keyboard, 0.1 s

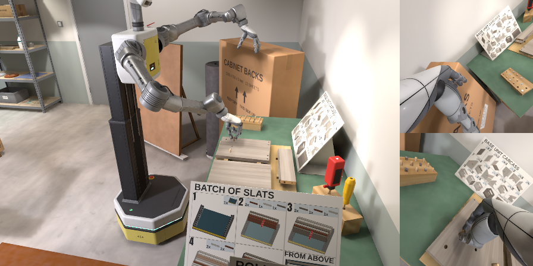R 160 708 1340, 0 100 0, 100 0 -8, 0, tips 17 39 134, 17 63 136, 7 47 73, -11 44 65. L 291 352 1853, -17 99 3, -91 -17 38, 104, tips 9 10 133, 25 -112 135, 7 -113 135, -11 -113 131. Base. Camera 1509, -1 45 89, 100 3 0

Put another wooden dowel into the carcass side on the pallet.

R> z5 thumb -1 -1 0 index -1 1 0
